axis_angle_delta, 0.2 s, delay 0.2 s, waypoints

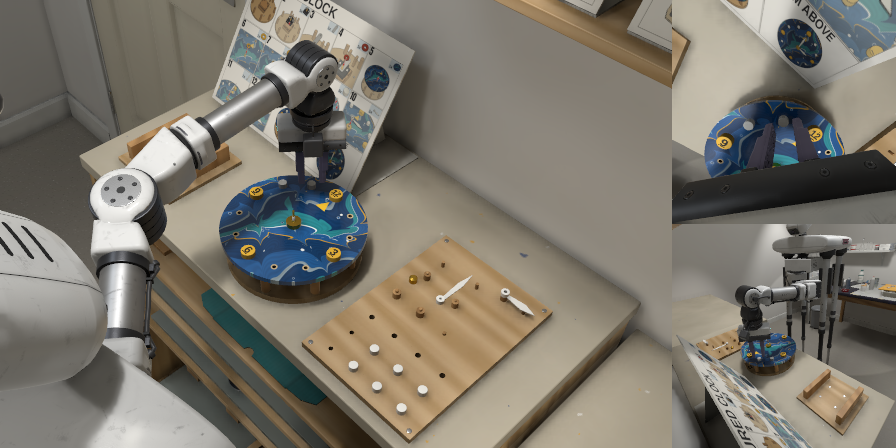R 859 187 85, 0 0 -100, 64 -77 0, 25. Base. Camera 23 -420 1020, 58 39 -72, 57 -82 2

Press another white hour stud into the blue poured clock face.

position: -5.9 -8.0 0.5; rotation: -0.02 0.01 1.00 0.6
base: 0.0 0.0 0.0
